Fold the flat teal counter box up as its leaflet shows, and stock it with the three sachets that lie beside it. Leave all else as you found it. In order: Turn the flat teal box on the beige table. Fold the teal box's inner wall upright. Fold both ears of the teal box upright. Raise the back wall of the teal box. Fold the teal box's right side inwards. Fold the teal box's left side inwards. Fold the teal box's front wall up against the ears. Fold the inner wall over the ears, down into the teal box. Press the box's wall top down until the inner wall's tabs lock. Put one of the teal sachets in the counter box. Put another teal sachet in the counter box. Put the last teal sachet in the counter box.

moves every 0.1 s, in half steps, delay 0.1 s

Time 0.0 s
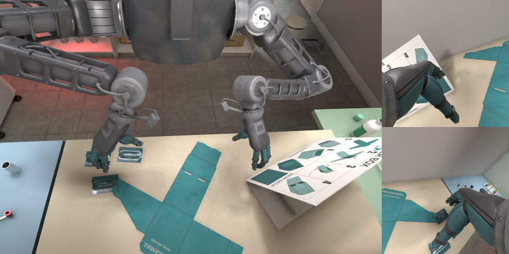C558 R462635306510599499424507435096t515488623i521606624m504606625r487607622e389564339 L557649317496600492452505587096t515512623i521394624m504394625r487393622e626630383

hold
R500496500 L500496500
R500488500e500488500 L500488500e500488500
R500474500e500474500 L500474500e500474500
R500462500e500462500 L500462500e500460500
R500452500e500456500 L500452500e500456498
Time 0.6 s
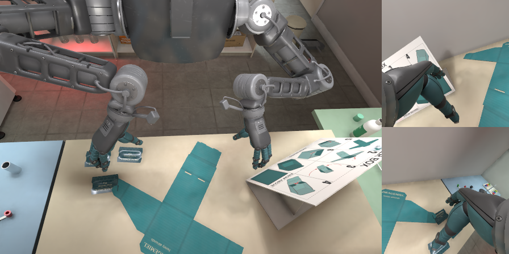C558 R462631307510599499424507436096t515488623i521606624m504606625r487607622e389559339 L557645317496600492452505587096t515512623i521394624m504394625r487393622e626625383

R500444500e498452502 L500444500e499454496
R500448498e500452502 L500448500e499456496
R500458498e500458500 L500458500e500458500
R500460500e500460498 L500460500e500458502
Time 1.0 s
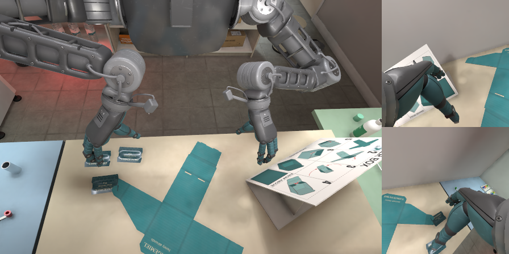C558 R462620306510599499424507436096t515488623i521606624m504606625r487607622e389549339 L558634317496600492452505587096t515512623i521394624m504394625r487393622e625616382

R500454502e500456500 L500454500e500456500
R500456500e500454500 L500456498e500456500
R500458500e500456500 L500458500e500456500
R500458500e500458500 L500460500e500456500
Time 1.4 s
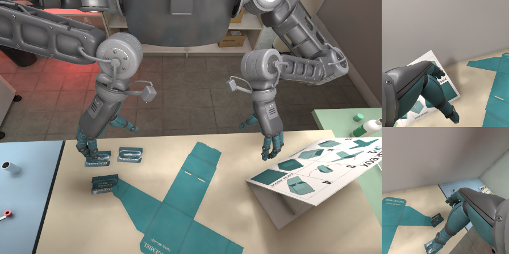C558 R462610306510599499424507436096t515488623i521606624m504606625r487607622e389540339 L558625317496600492452505587096t515512623i521394624m504394625r487393622e625607382

R500458500e500458500 L500458500e500456500
R500456500e500456500 L500456500e500456500
R500458500e500456500 L500458500e500456502
R500456500e500456500 L500456500e500456500
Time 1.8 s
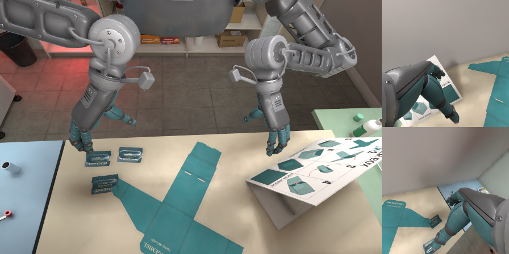C558 R462602306510599499424507436096t515488623i521606624m504606625r487607622e389531339 L557617317496600492452505587096t515512623i521394624m504394625r487393622e625598382

R500458500e500456500 L500456500e500456500
R500460500e500458500 L500458500e500458502
R500468500e502460498 L500468500e501458506
R500480500e502472498 L500482500e501470506
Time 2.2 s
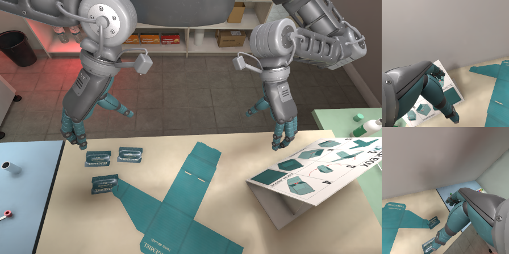C558 R462593306510599499424507436096t515488623i521606624m504606625r487607622e389523339 L557607317496600492452505587096t515512623i521394624m504394625r487393622e626589383

hold
hold
hold
R500498500
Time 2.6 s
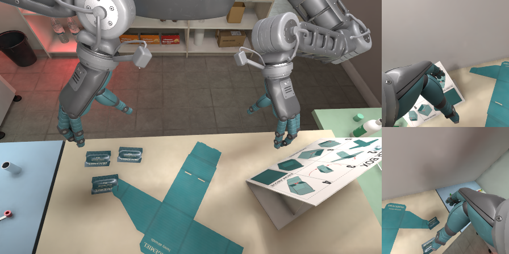C558 R462593306510599499424507435096t515488623i521606624m504606625r487607622e389521339 L558607317496600492452505587096t515512623i521394624m504394625r487393622e626587383

L500498500
hold
R502500500500498500500
R506502499500496500500
R512504498500492500500e503510494
R518506498500488500500e505516489
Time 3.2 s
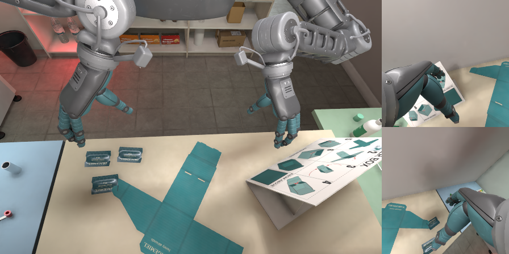C558 R463593306510599500426507433096t515488623i521606624m504606625r487607622e390522338 L558607317496600492452505587096t515512623i521394624m504394625r487393622e626587383

R524508499500486500500e504518487
R530510498500482498500e510524485
R534512500500478498500e508528485
R538512499500476498500e510534483
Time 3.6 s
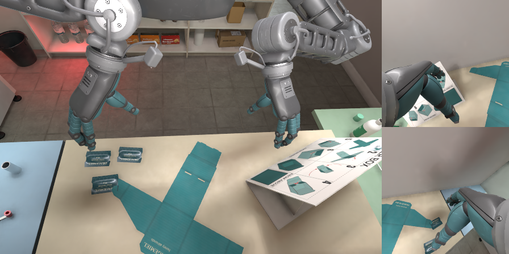C558 R468595306511599501433508426096t515488623i521606624m504606625r487607622e392527335 L558607317496600492452505587096t515512623i521394624m504394625r487393622e626587383

R544514498500474498500e512538480
R548514500499470496500e514548480
R553514501498468496500e514550480
R555512501497468494500e514558482
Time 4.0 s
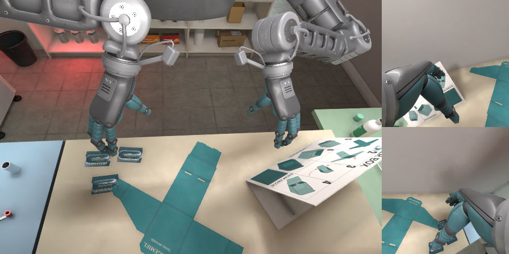C558 R478597306512599503449509414096t515488623i521606624m504606625r487607622e394536331 L558607317496600492452505587096t515512623i521394624m504394625r487393622e626587383

R559512501497468494500e518560482
R559512503495466493500e516566486 Le500500500
R559510503493466491500e519570492
R557508503493468491500e513576494
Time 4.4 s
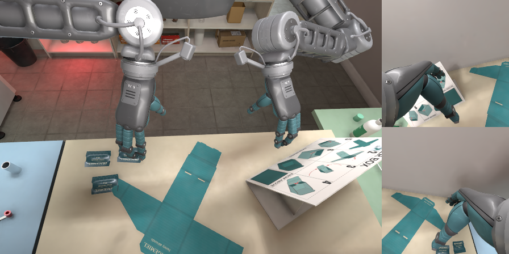C558 R491600307516599504474508404096t515488623i521606624m504606625r487607622e398549328 L558607317496600493452505587096t515512623i521394624m504394625r487393622e626587383

R556502499491470491500e520580497
R552504497491472491500e519588504
R546500496489474489500e515584510
R539500493489478489500e514588516
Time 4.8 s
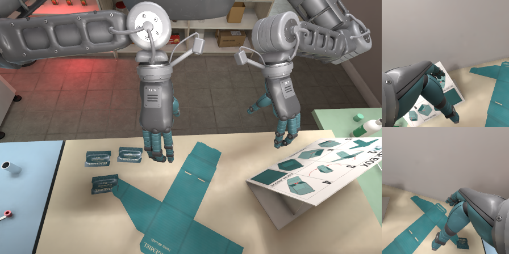C558 R502600307522597501495503400096t515488623i521606624m504606625r487607622e402566328 L558607317496600492452505587096t515512623i521394624m504394625r487393622e626587383

R533500488487482492500e517590522
R524502483487486492500e516592530
R513504478487488494500e513590537
R501508474487492496500e514588545
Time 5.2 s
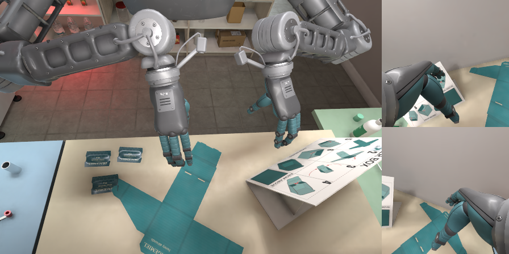C558 R508600304528596497505495400096t515488623i521606624m504606625r487607622e405584334 L558607317496600492452505587096t515512623i521394624m504394625r487393622e626587383

R490510471486498498500e513584551
R478516469486502500500e511582557
R466524468488504503500e510578561
R456532467491508507500e511572567
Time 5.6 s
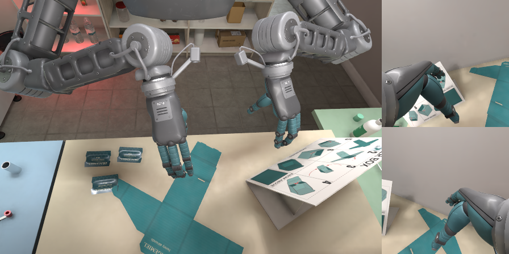C558 R504603296529595488506485401096t515488623i521606624m504606625r487607622e408601345 L558607317496600492452505587096t515512623i521394624m504394625r487393622e626588383

R446538469493510509500e511566571
R438544472493512511500e509560573
R429550477496512515500e507554574
R423552484498514518500e507546574
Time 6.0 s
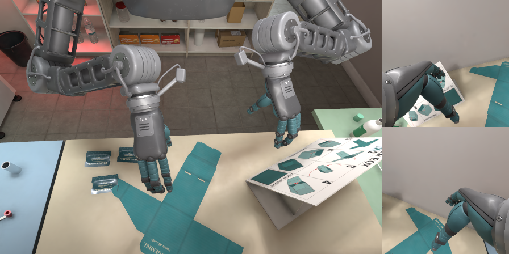C558 R493610290522596482500482402096t515488623i521606624m504606625r487607622e409613360 L558607317496600492452505587096t515512623i521394624m504394625r487393622e626587383

R418556488501514520500e507540574
R415558495501514522500e507536574
R414560503503514522500e507530572
R414558509505514524500e507524568
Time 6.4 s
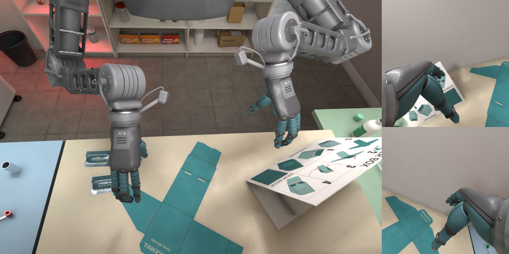C558 R473624288504598482493482402096t515488623i521606624m504606625r487607622e410621375 L558607317496600492452505587096t515512623i521394624m504394625r487393622e626587383

R419554512507512523500e506518562
R423550516509510521500e505514558
R428546519509510521500e503510554
R434542520508508519500e502508548
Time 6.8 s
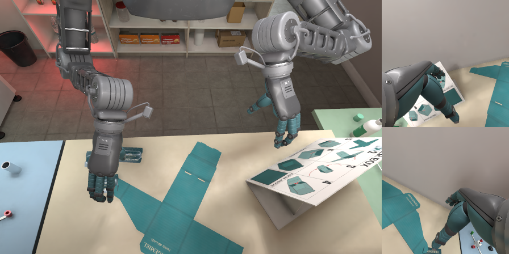C558 R456634292488598487487486402096t515488623i521606624m504606625r487607622e411624388 L557607317496600492452505587096t515512623i521394624m504394625r487393622e626587383

R442536521506508517500e503506542
R452530520506506515500e503506536
R462522517505504511500e502504528
R469516512505504509500e503502520
